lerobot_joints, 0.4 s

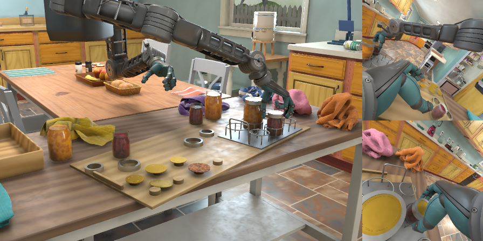R joints 78 12 -108 44 77 -33 32, 743 -96 95, 0 0 -100, 97 25 0, 68, tips 15 5 124, 24 88 126, 7 89 125, -10 41 66. L joints -6 13 -44 124 35 -42 47, 307 -159 214, -26 -89 -36, -96 28 -2, 70, tips 15 -4 124, 21 -89 126, 4 -90 125, -12 -90 122. Torso joints 465. Base. Camera 607 -1502 496, -14 94 -30, 99 15 1
{"right_j1.pos": 78.0, "right_j2.pos": 12.0, "right_j3.pos": -107.9, "right_j4.pos": 44.0, "right_j5.pos": 76.6, "right_j6.pos": -33.4, "right_j7.pos": 31.8, "right_grip.pos": 71, "right_thumb_x.pos": 15.0, "right_thumb_y.pos": 5.5, "right_thumb_z.pos": 124.4, "right_index_x.pos": 24.0, "right_index_y.pos": 88.1, "right_index_z.pos": 125.6, "right_middle_x.pos": 6.5, "right_middle_y.pos": 88.5, "right_middle_z.pos": 125.4, "right_ring_x.pos": -10.0, "right_ring_y.pos": 40.5, "right_ring_z.pos": 65.6, "left_j1.pos": -6.5, "left_j2.pos": 12.5, "left_j3.pos": -44.3, "left_j4.pos": 123.7, "left_j5.pos": 34.5, "left_j6.pos": -41.7, "left_j7.pos": 46.8, "left_grip.pos": 73, "left_thumb_x.pos": 15.1, "left_thumb_y.pos": -4.3, "left_thumb_z.pos": 124.2, "left_index_x.pos": 21.2, "left_index_y.pos": -89.4, "left_index_z.pos": 125.7, "left_middle_x.pos": 4.1, "left_middle_y.pos": -89.7, "left_middle_z.pos": 125.1, "left_ring_x.pos": -12.5, "left_ring_y.pos": -90.0, "left_ring_z.pos": 121.7, "t1.pos": 465.0, "forward.pos": 0.0, "left.pos": 0.0, "turn_left.pos": 0.0}

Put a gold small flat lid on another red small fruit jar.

{"right_j1.pos": 84.9, "right_j2.pos": 15.9, "right_j3.pos": -109.3, "right_j4.pos": 52.7, "right_j5.pos": 77.4, "right_j6.pos": -37.5, "right_j7.pos": 35.2, "right_grip.pos": 70, "right_thumb_x.pos": 14.9, "right_thumb_y.pos": 5.4, "right_thumb_z.pos": 124.4, "right_index_x.pos": 24.1, "right_index_y.pos": 87.9, "right_index_z.pos": 125.6, "right_middle_x.pos": 6.6, "right_middle_y.pos": 88.3, "right_middle_z.pos": 125.4, "right_ring_x.pos": -10.0, "right_ring_y.pos": 41.2, "right_ring_z.pos": 64.9, "left_j1.pos": -6.5, "left_j2.pos": 12.5, "left_j3.pos": -44.2, "left_j4.pos": 123.9, "left_j5.pos": 34.4, "left_j6.pos": -41.8, "left_j7.pos": 46.9, "left_grip.pos": 73, "left_thumb_x.pos": 15.1, "left_thumb_y.pos": -4.5, "left_thumb_z.pos": 124.2, "left_index_x.pos": 21.3, "left_index_y.pos": -89.2, "left_index_z.pos": 125.7, "left_middle_x.pos": 4.1, "left_middle_y.pos": -90.3, "left_middle_z.pos": 125.5, "left_ring_x.pos": -12.4, "left_ring_y.pos": -90.4, "left_ring_z.pos": 121.7, "t1.pos": 464.1, "forward.pos": 0.0, "left.pos": 0.0, "turn_left.pos": 0.0}
